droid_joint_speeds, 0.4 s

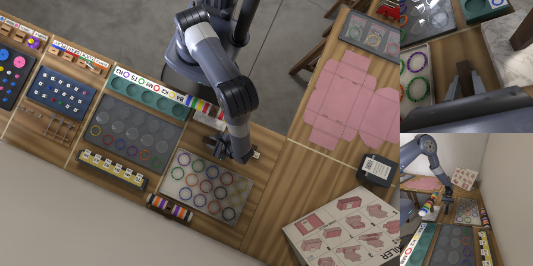R joints -48 66 79 -26 64 -26, 390 236 16, 2 -57 -82, -100 -3 0, 27. Torso joints 541. Base. Camera 441 212 1108, -6 -4 -100, -43 91 -1

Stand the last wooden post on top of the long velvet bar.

[0.01, -0.07, 0.03, 0.02, 0.02, -0.03, 1.00, 0.000, 0.000, 0.000, 0.000]
